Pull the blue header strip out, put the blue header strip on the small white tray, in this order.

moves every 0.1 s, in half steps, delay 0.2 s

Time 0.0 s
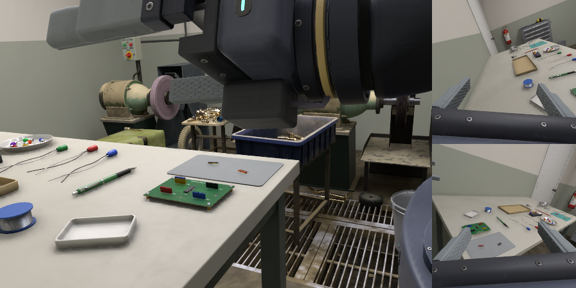C516 R541509428406507466466469589110e645447431 L482504317411507545544542579110e578443322

hold
R491502496501498496500
R472508487504494491500
R452514477508490485500
R436520469510486478500
R428524465511484472500 L502498499
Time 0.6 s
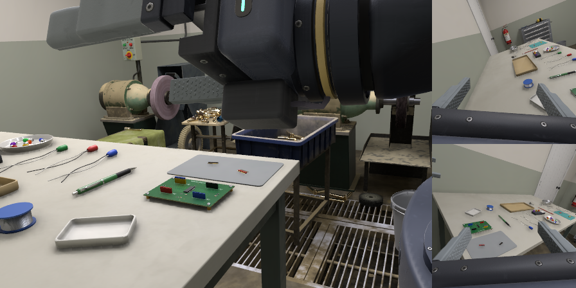C516 R535511426408514463460469586110e642447434 L482504318411507545544542579110e578443322

R426526465512482470460
R430528466512482470460
R433528464512482470460 L500500500
R437528465514482470500
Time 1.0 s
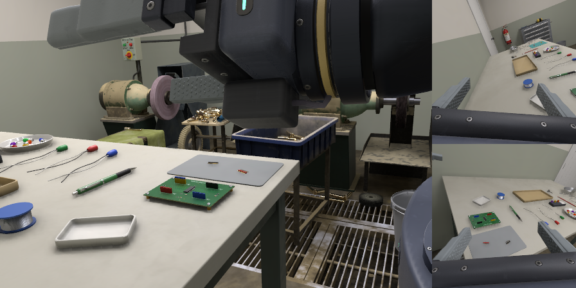C516 R520516419419535453443473578110e629448440 L482504317411507545544542579110e578443322

R439528466514482470460
R439532466514482470460
R441534464512482470469
R443536465512482470500
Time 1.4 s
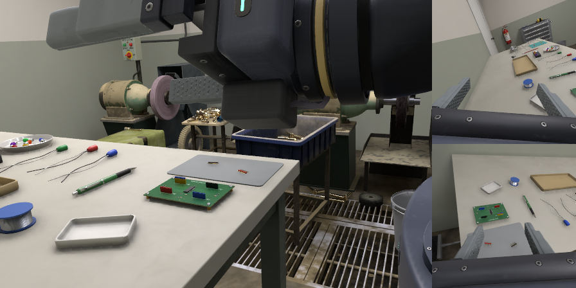C516 R506523412436556448428480567053e611449441 L482504317411507545544542579110e578443322

R445538463514482470500
R446544459513484472500
R445548455511484472500
R453550459510486476500
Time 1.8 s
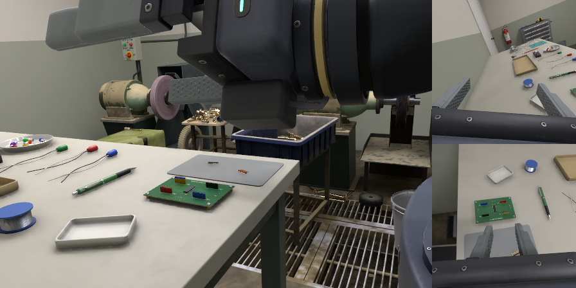C516 R494531404457572446417491555036e590454434 L482504317411507545544542579110e578443322

R462548461508488484500
R475540469504494491500
R485530478
R493516488
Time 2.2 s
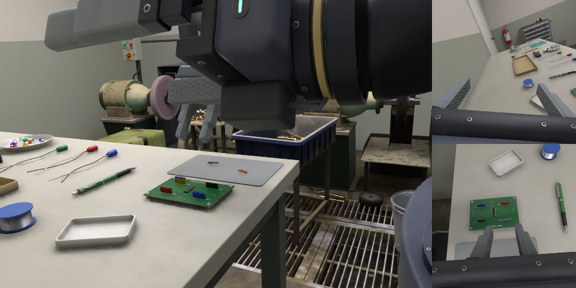C516 R485541396472580448412500547036e573462427 L482504317411507545544542579110e578443322

R500506494
R502500499
hold
hold
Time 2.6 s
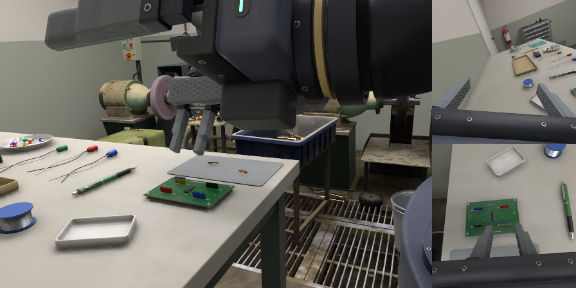C516 R484544394472580448412500548036e572464426 L482504317411507545544542579110e578443322

hold
hold
R504496501
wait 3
R493518488500500500494
R484538475
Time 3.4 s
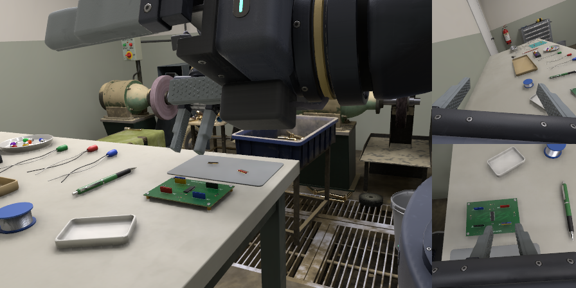C516 R484544394472580448412500548036e572463426 L482504317411507545544542579110e578443322

R482538473
R488526482
R496512491500500502500
R500508494
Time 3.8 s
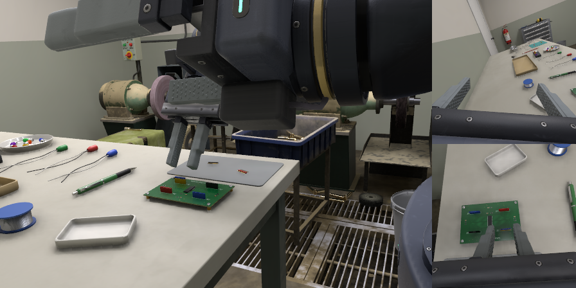C516 R481550390472581448412500548030e567468424 L482504317411507545544542579110e578443322

R501504496
R500502498
hold
R502498500500500500470
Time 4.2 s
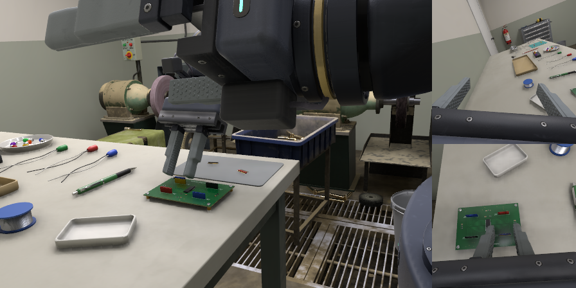C516 R480552389472580448412500548030e566468424 L482504317411507545544542579110e578443322

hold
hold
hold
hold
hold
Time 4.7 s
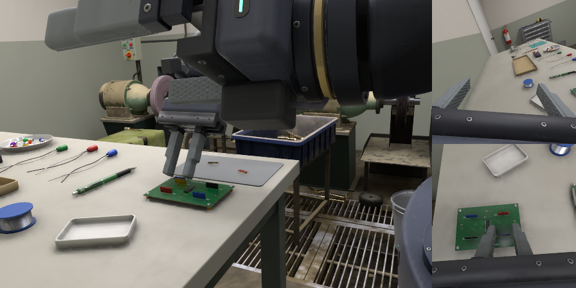C516 R480552388472580448412500548020e566468423 L482504317411507545544542579110e578443322

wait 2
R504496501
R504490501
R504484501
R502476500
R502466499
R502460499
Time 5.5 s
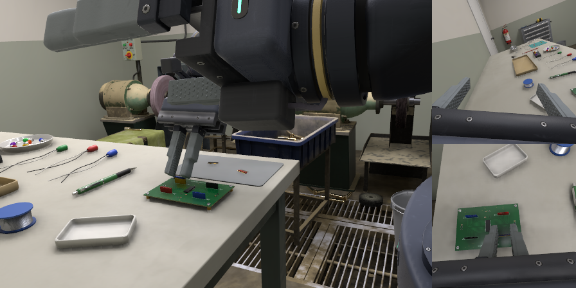C516 R480551388472581448412500548019e566468423 L482504317411507545544542579110e578443322

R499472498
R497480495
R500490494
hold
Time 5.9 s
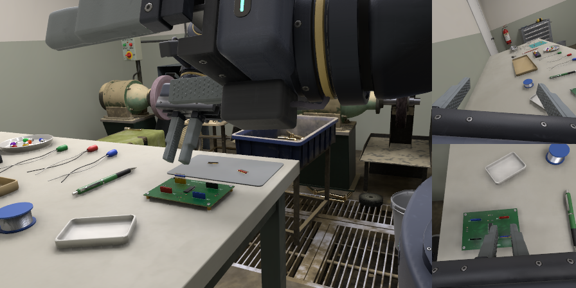C516 R479545388472580448412500548009e568466422 L482504317411507545544542579110e578443322

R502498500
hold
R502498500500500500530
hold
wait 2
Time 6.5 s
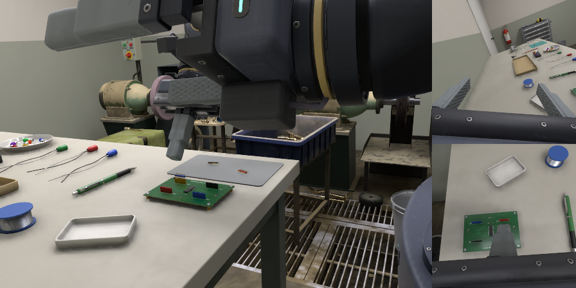C516 R479544387472580448412500548000e568466422 L482504317411507545544542579110e578443322

hold
hold
R504500501
R503512503
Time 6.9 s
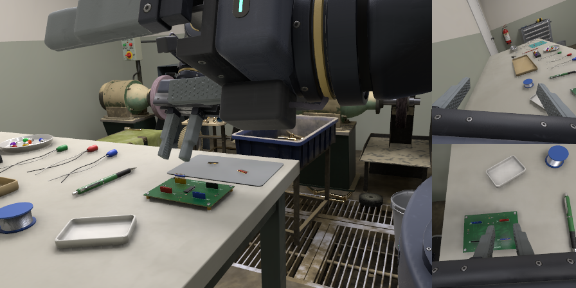C516 R479544387472580448412500548030e568466422 L482504317411507545544542579110e578443322

R505526505
R505530505
R505526503
R503518503
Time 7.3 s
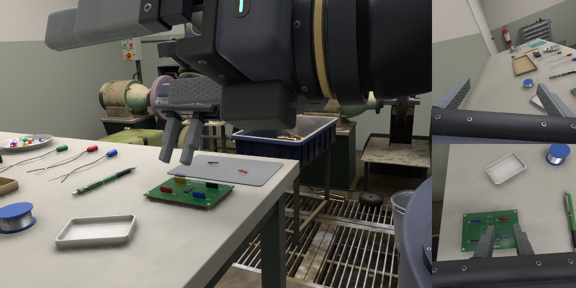C516 R479548388472580448412500548030e567467423 L482504317411507545544542579110e578443322

R503512503
R503506503
R504504501
hold
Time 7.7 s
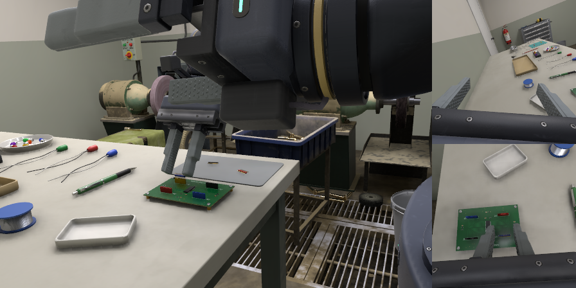C516 R480552388472580448412500548030e566468423 L482504317411507545544542579110e578443322

R502500500500500500470
R502498500
hold
hold
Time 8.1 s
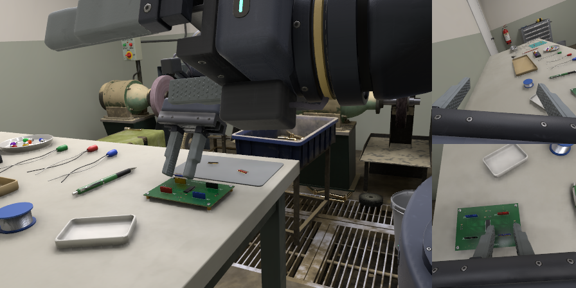C516 R480552388472580448412500548028e566469423 L482504317411507545544542579110e578443322

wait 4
R502494500
R502490500
R502482500
R504480501
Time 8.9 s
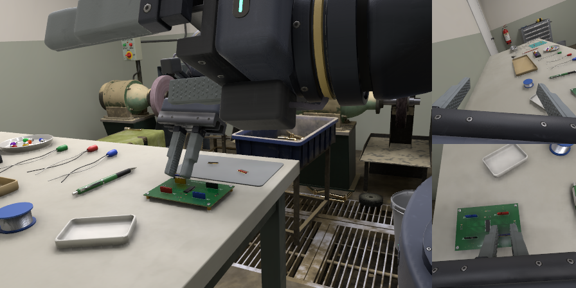C516 R480552389472580448412500548019e566468423 L482504317411507545544542579110e578443322

R502474500
R500470498
R499472496
R500480494
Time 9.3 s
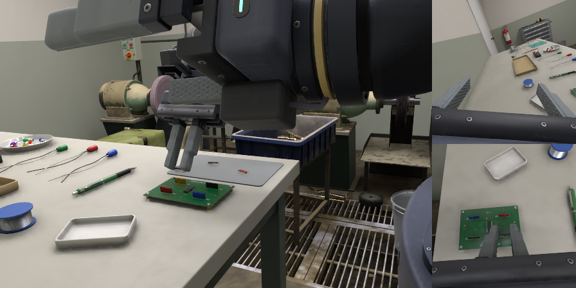C516 R480547389472580448412500548019e568467423 L482504317411507545544542579110e578443322

R499488496
hold
hold
hold
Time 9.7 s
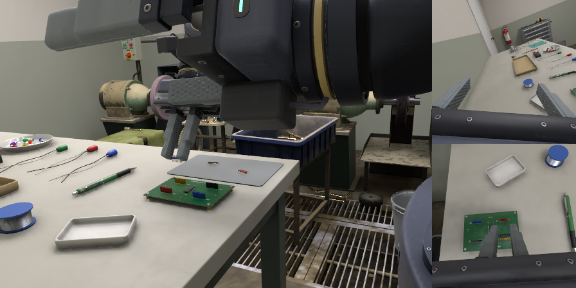C516 R479544388472580448412500548019e568466422 L482504317411507545544542579110e578443322

R493494486500504502500
R483490469500510502500
R468488446500516502500
R460488432497522503500
R450494421497528503500
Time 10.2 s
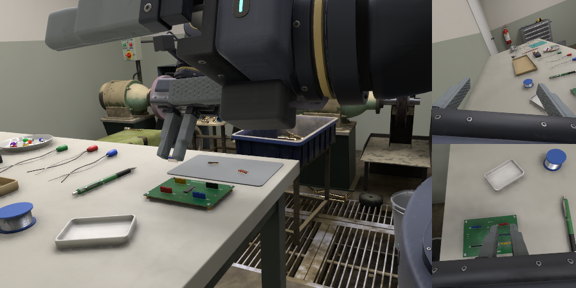C516 R476543383469580449414500551019e567467417 L482504317411507545544542579110e578443322

R450500423497530503500
R450506421500528502500
R452510424500528502500
R461516436499524504500
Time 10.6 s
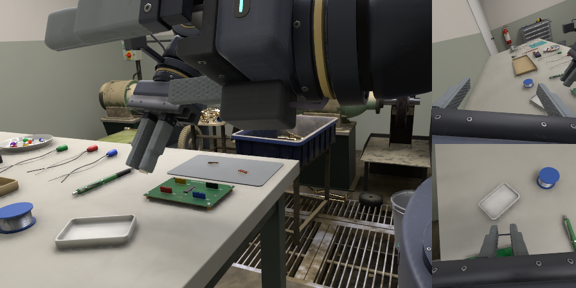C516 R466542368459579454426500567019e563471403 L482504317411507545544542579110e578443322

R469520451497518503500
R479520468498510501500
R489516479500506502500
R496508491
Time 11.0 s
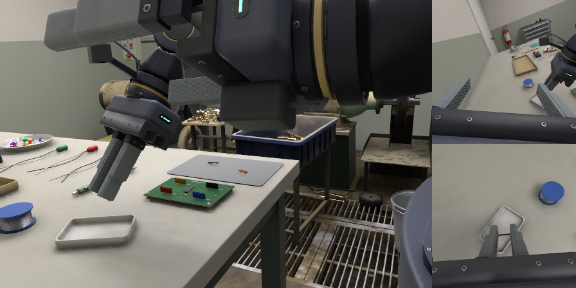C516 R458546355452578460437500577019e559478392 L482504317411507545544542579110e578443322

hold
hold
hold
R502510500499500498500
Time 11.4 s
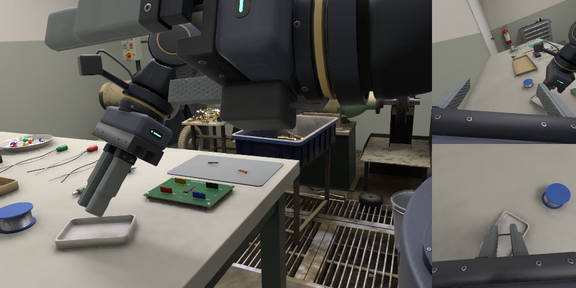C516 R456548353450578461438499578019e559479391 L482504317411507545544542579110e578443322

R502520500
R502526500
R504520501500498500500
R504516501
R502510500
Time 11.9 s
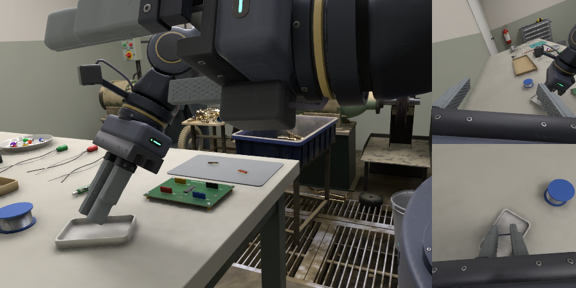C516 R456552353451578461438501578019e557481391 L482504317411507545544542579110e578443322

hold
hold
hold
R504498501500500500510
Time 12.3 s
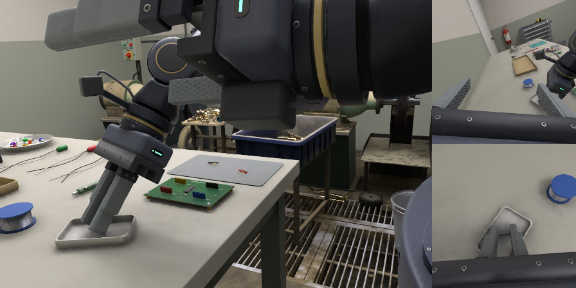C516 R456554353452578461437501578019e557481391 L482504317411507545544542579110e578443322

R504498501500500500507
hold
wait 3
R502492500
R502484500
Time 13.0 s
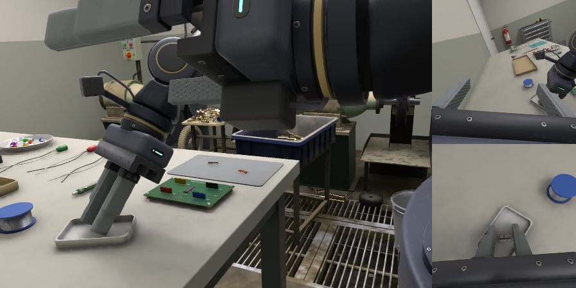C516 R456554353452578461437501578026e557481391 L482504317411507545544542579110e578443322

R505470503500500500540
R511458507500500500540
R519440513500500500540
R528428520500500500540
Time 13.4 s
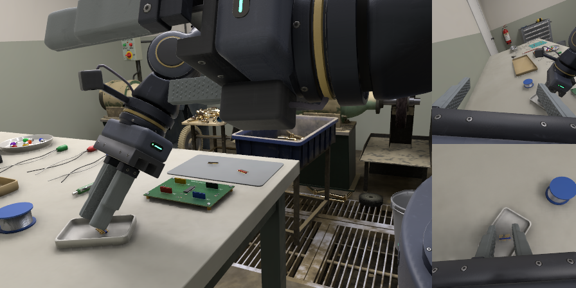C516 R457550354452578461437501578026e559479392 L482504317411507545544542579110e578443322

R533420525500500500540
R534422527500500500540
R531434524500500500540
R524454519500500500535
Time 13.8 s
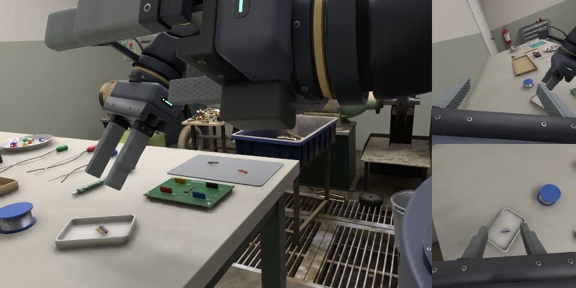C516 R462536358452578461437501578068e566469395 L482504317411507545544542579110e578443322

R516474510
R507488504
hold
hold
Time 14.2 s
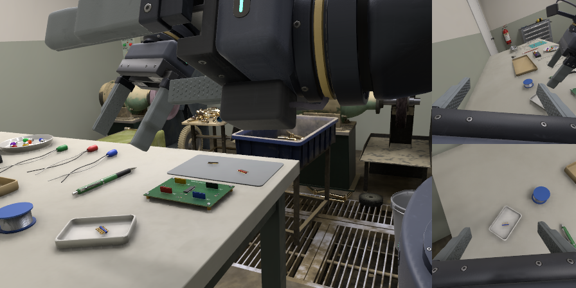C516 R466528361452578461437501578110e570464396 L482504317411507545544542579110e578443322

hold
hold
hold
hold
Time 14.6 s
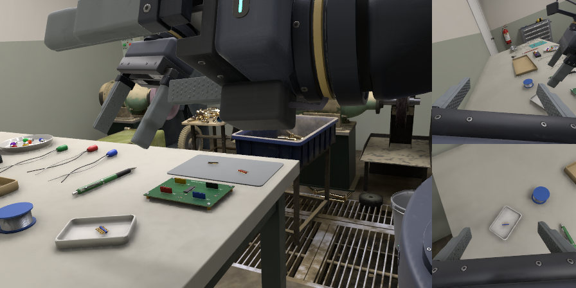C516 R466528361452578461437501578110e570465396 L482504317411507545544542579110e578443322

hold
hold
hold
hold
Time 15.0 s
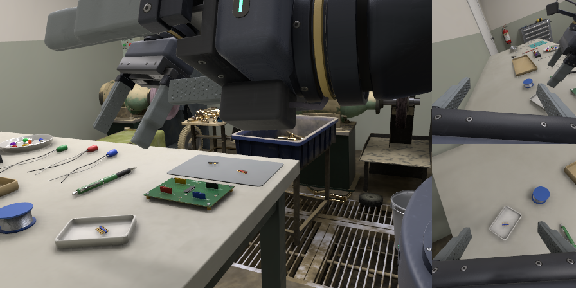C516 R466528361452578461437501578110e570465396 L482504317411507545544542579110e578443322

done
